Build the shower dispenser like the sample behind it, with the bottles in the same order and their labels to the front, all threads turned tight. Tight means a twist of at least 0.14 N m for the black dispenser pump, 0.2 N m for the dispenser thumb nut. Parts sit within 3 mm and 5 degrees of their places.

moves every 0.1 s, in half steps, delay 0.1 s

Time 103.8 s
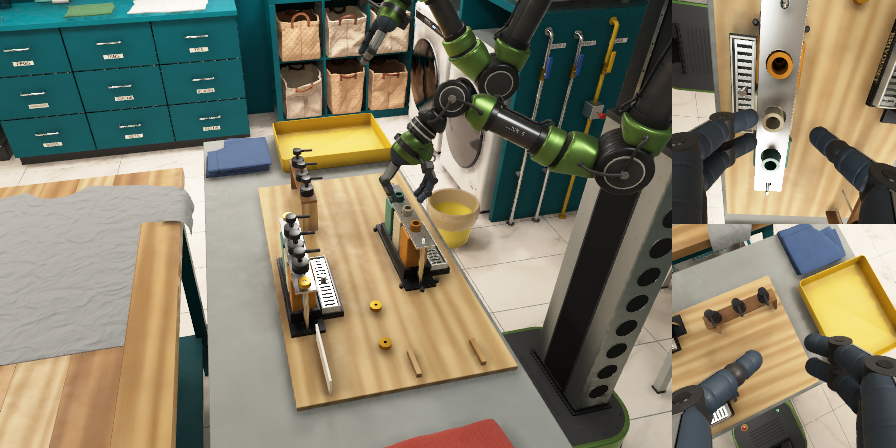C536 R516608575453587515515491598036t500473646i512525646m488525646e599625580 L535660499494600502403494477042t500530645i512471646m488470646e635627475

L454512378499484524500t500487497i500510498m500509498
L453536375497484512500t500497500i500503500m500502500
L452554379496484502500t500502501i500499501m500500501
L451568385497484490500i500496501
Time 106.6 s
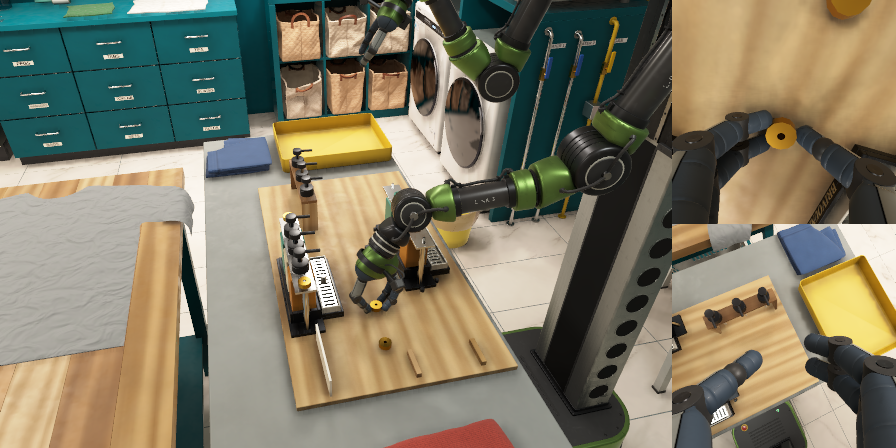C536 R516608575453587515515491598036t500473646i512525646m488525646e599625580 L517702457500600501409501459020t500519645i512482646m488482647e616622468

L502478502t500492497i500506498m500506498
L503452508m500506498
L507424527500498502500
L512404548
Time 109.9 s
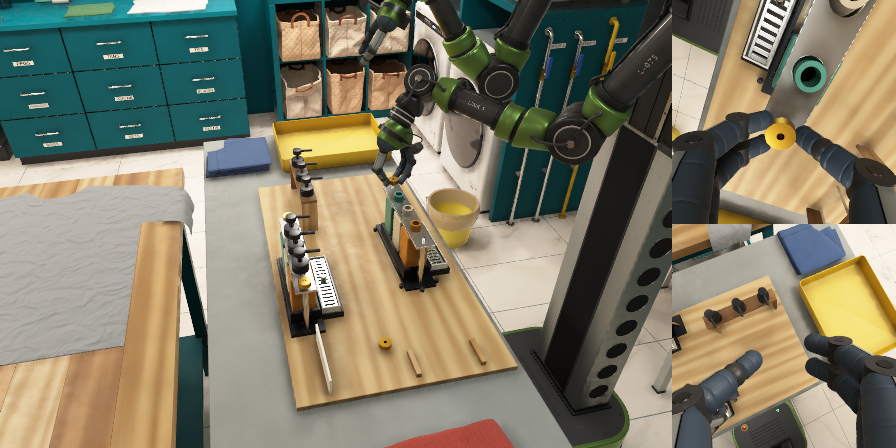C536 R516608575453587515515491598036t500473646i512525646m488525646e599625580 L531669531500600500415500447018t500517645i512482646m488482646e618620492

hold
L504506498t500495499i500504499m500505499
L504512498t500498500i500502500m500502500
L504512498t500501500i500499500m500499500
L502508498t500502500i500498500m500498500
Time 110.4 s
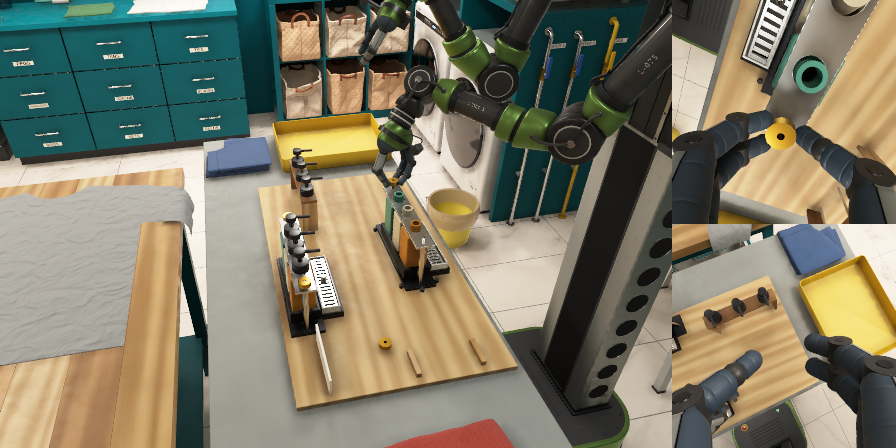C536 R516608575453587515515491598036t500473646i512525646m488525646e599625580 L531670531500600500415500447018t500518645i512482646m488482646e618620491

Lt500503500i500496500m500496500
L502496498t500503500i500495500m500495500
L502474498i500497500m500497500
L503452494t500504500i500497500m500497500
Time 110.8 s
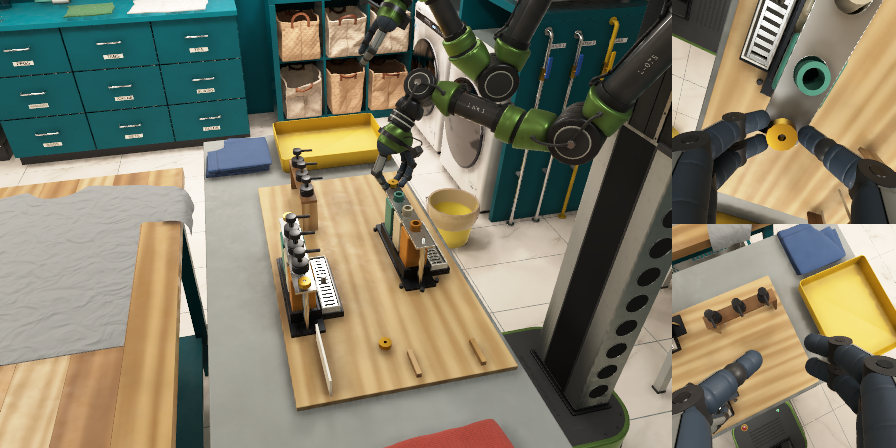C536 R516608575453587515515491598036t500473646i512525646m488525646e599625580 L531671531500600500415500447026t500522645i512478646m488478646e618620491

L502438470505496511500t500505500i500497500m500497500
L499438439511490524500m500497500
L498456401514484532500i500498500
L495474374514480536500
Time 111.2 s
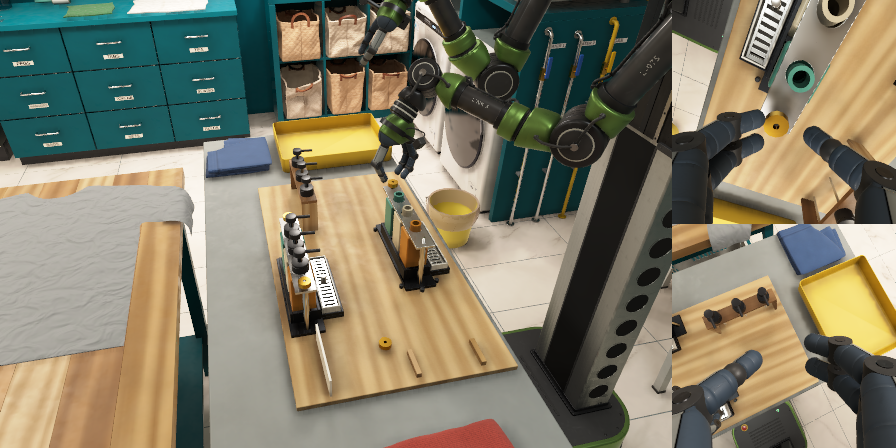C536 R516608575453587515515491598036t500473646i512525646m488525646e599625580 L531663527495600502416497446034t500526645i512475646m488475647e620622489

L495494358510478533500
L492506354506476531500
L492516354503476525500
L490520354500476520500
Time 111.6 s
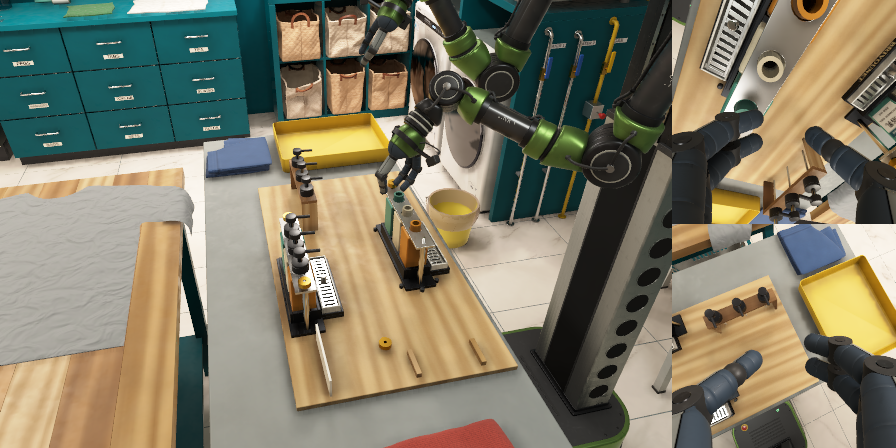C536 R516608575453587515515491598036t500473646i512525646m488525646e599625580 L529661507476597508425487436035t500527645i512474646m488474647e632627478

L489524356499476512500
L489528356497476508500
L489532356496476502500
L489534356497476496500
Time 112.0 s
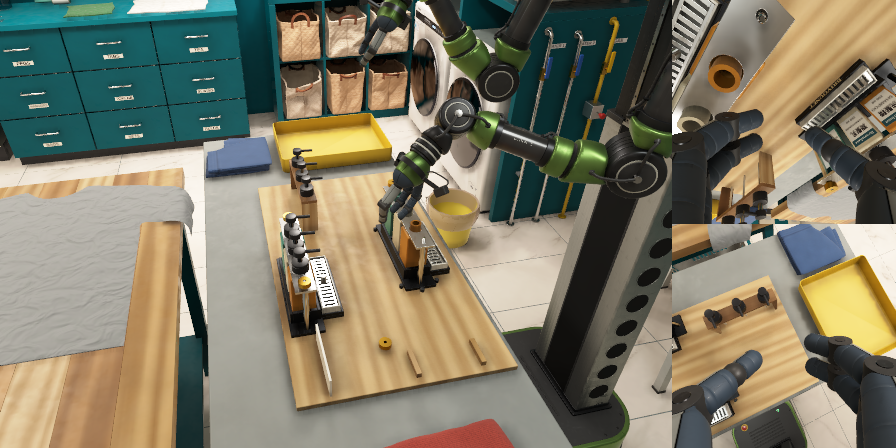C536 R516608575453587515515491598036t500473646i512525646m488525646e599625580 L526664483467594504435481426035t500527645i512474646m488474647e639628473

L487536357495476489500
L487540359498476484500
L487544359499476478500
L487548361501476472500
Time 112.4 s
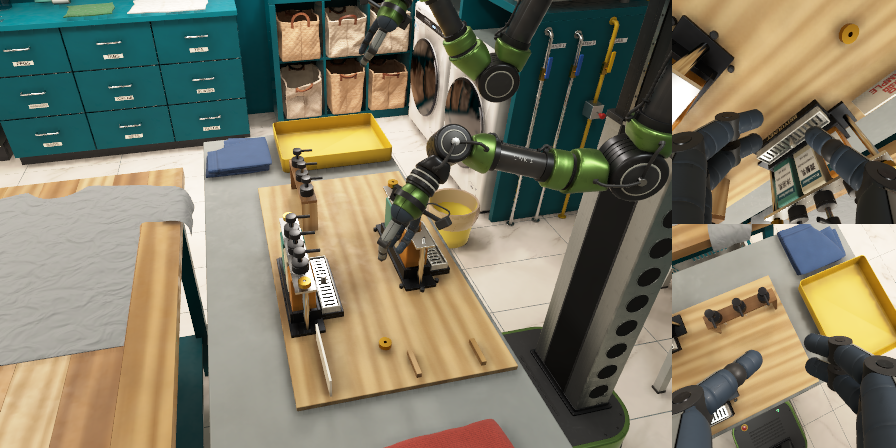C536 R516608575453587515515491598036t500473646i512525646m488525646e599625580 L523671457473596498445483418035t500527645i512474646m488474647e633627470

L488554370504478468500
L488558380504480466500
L491556406506486468500
L494548435505490474500
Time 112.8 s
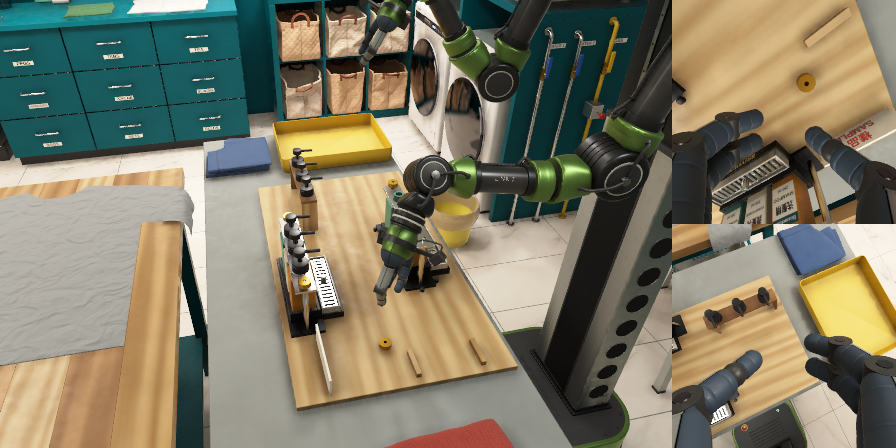C536 R516608575453587515515491598036t500473646i512525646m488525646e599625580 L521679439488599498453493412035t500527645i512474646m488474647e622624466

L498532466504494484500
hold
hold
hold
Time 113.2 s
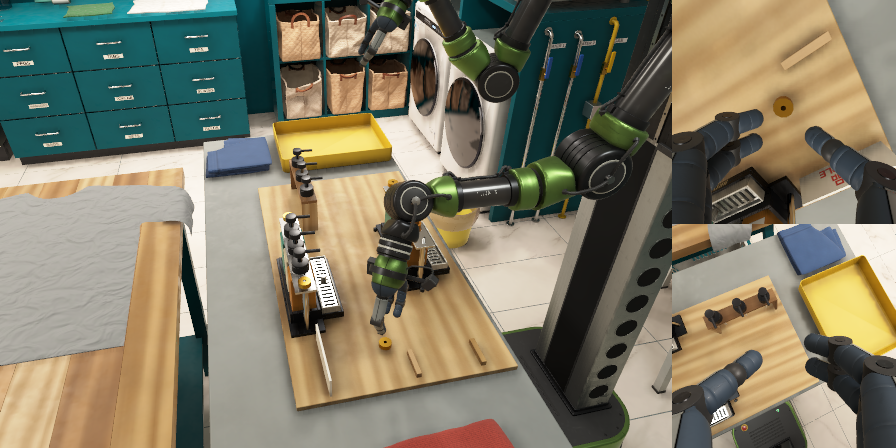C536 R516608575453587515515491598036t500473646i512525646m488525646e599625580 L521686431500600500456500410035t500527645i512474646m488474647e613621463

hold
hold
hold
L502498498
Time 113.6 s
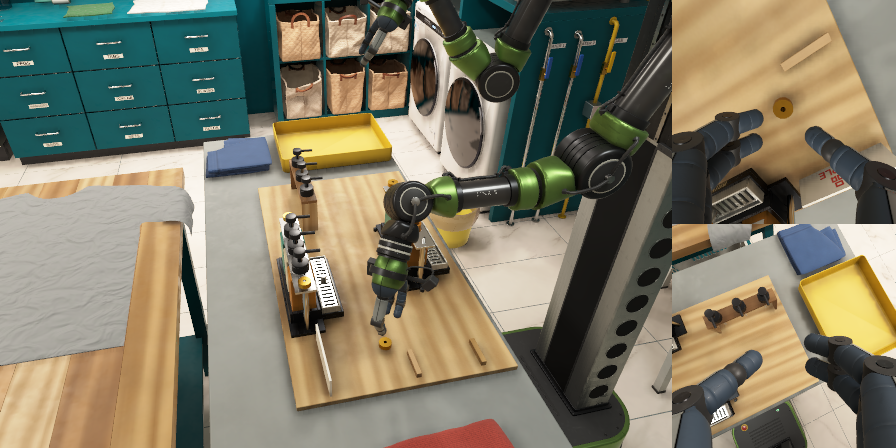C536 R516608575453587515515491598036t500473646i512525646m488525646e599625580 L521686431500600500456500410035t500527645i512474646m488474647e613621463

L502512500
L502534500
L502558500
L500572500
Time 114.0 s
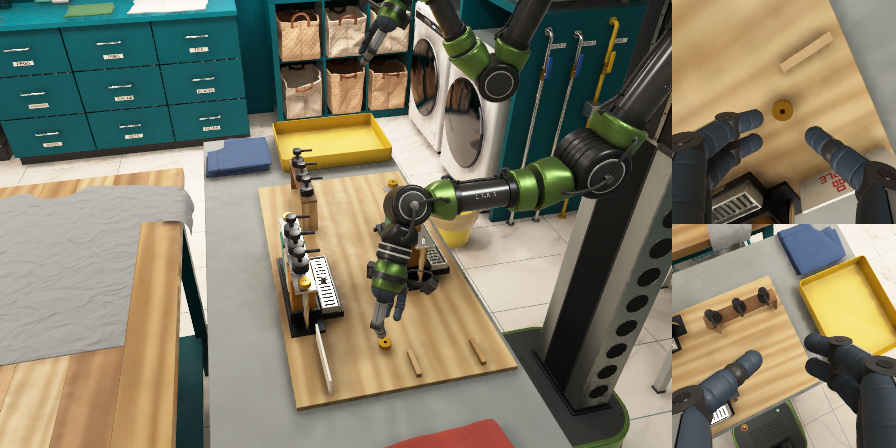C536 R516608575453587515515491598036t500473646i512525646m488525646e599625580 L521689431500600500456500410035t500527645i512474646m488474647e613621463

L502570500t500492500i500508500m500508500
L502560500t500499500i500501500m500501500
L502542500t500495499i500503499m500504499
Lt500495500i500504500m500505500
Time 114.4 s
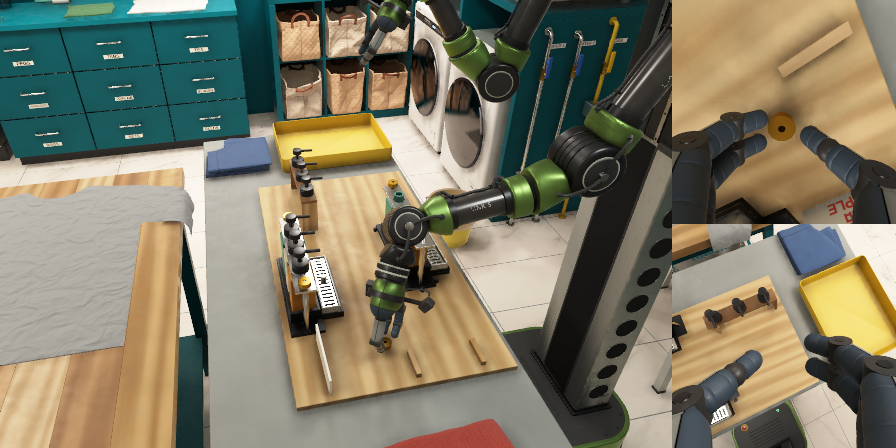C536 R516608575453587515515491598036t500473646i512525646m488525646e599625580 L520700431500600500456500410029t500523645i512478646m488478647e610619462

L504510500t500496500i500504500m500504500
Lt500496501i500503501m500504501
Lt500496500i500504500m500504500
Lt500501500i500504500
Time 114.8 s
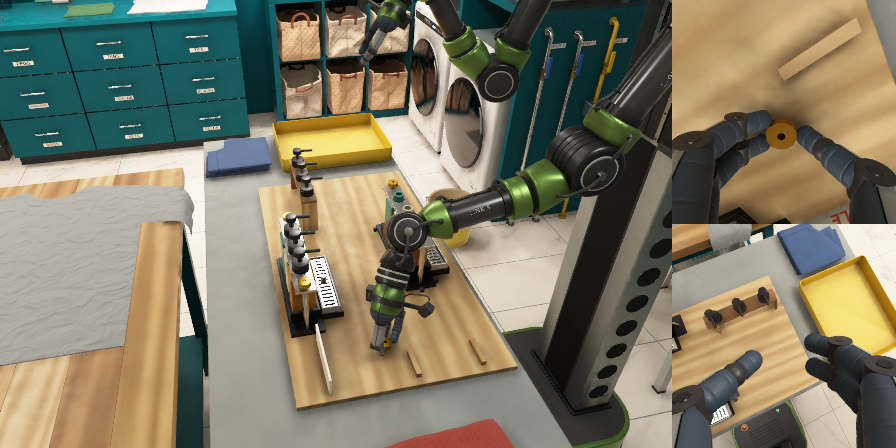C536 R516608575453587515515491598036t500473646i512525646m488525646e599625580 L521702431500600500456500410019t500518646i512481647m488482647e609619462

Lt500498499i500502499m500502499
Lt500494497i500503498m500504498
R502500496500498500500 L502496502t500490496i500504498m500505498
R508510485500492500500 L505478509t500491497
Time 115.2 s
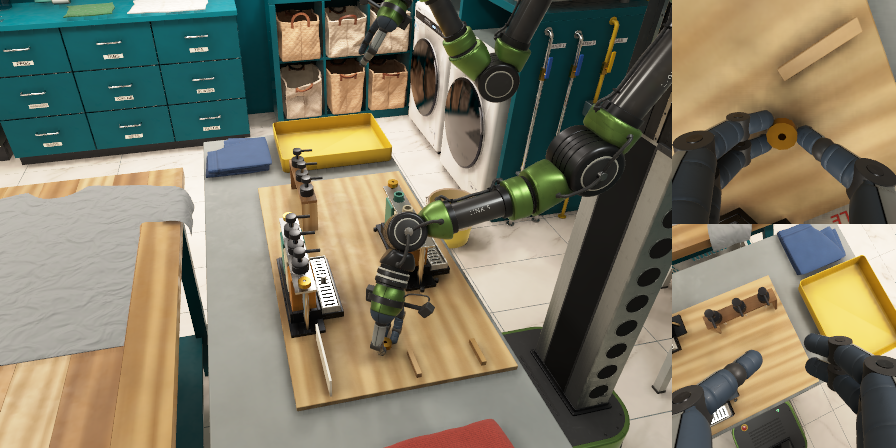C536 R516608575453587515515491598036t500473646i512525646m488525646e599625580 L521702431500600500456500410017t500517644i512482646m488483646e609619462

R516526468500484498500 L512456520500498500500t500493498i500505499m500506498
R525544445500474496500 L523432541500496500500
R531558425500464496500 L535414563500494500500
R535570412499456494500 L544406582500492500500
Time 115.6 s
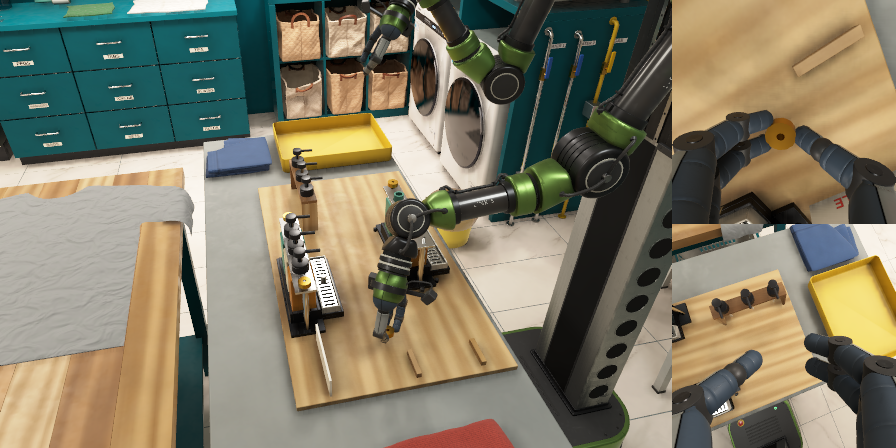C536 R518614567453588510502490599036t500473646i512525646m488525646e605626578 L523693436500600500458500409017t500517644i512482646m488483646e615622465

R536574406499454494500 L549404593500492500500
R536578404499452494500 L552408599500492498500
R536578402499452494500 L552412603500492498500
R536578402499452494500 L554416605500490498500
